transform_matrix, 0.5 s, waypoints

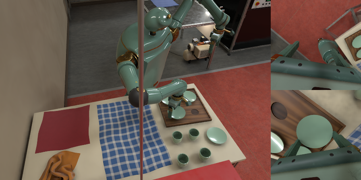R 412 -162 849, 1 0 -100, 6 -100 0, 106. L 390 373 1031, 1 0 -100, 0 -100 0, 110. Base. Camera 734 -900 1774, -47 55 -69, 77 64 -2
right matrix: 0.998 0.063 0.006 0.412 0.063 -0.998 0.003 -0.162 0.006 -0.003 -1.000 0.849; gripper: 0.106
left matrix: 1.000 -0.001 0.005 0.390 -0.001 -1.000 -0.001 0.373 0.005 0.001 -1.000 1.031; gripper: 0.110
base: 0.000 0.000 0.000

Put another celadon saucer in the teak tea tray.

right matrix: 0.998 0.069 -0.001 0.407 0.069 -0.998 0.005 -0.163 0.000 -0.005 -1.000 0.839; gripper: 0.096
left matrix: 1.000 -0.001 0.005 0.390 -0.001 -1.000 -0.001 0.373 0.005 0.001 -1.000 1.030
